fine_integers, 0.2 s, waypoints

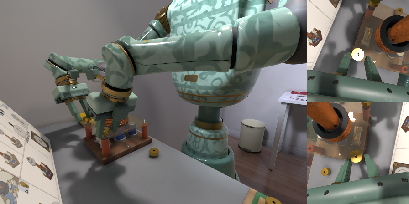R 496 -200 882, -21 42 -88, 90 44 0, 34. L 472 -30 881, 9 -46 -89, -98 -18 -1, 35. Base. Camera 589 339 1046, -59 -77 -23, -79 61 -2
49592,-19980,88212,-14307,-22974,-3551,3356,47197,-2976,88122,21386,-17932,5381,3473,0,0,0

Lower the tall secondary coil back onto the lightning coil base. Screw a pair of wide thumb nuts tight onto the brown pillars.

48085,-18737,88138,-14484,-22881,-3571,3303,48133,-4770,88038,21206,-18055,5312,3414,26,-26,0
